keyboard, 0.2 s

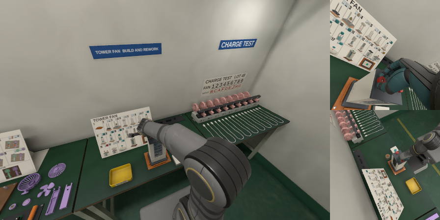R -91 523 428, -1 100 -1, 1 1 100, 13, tips 13 26 104, 20 51 106, 6 53 105. Base. Camera 776, 0 60 80, 100 0 0

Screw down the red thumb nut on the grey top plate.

> d1 r1 e23 x13
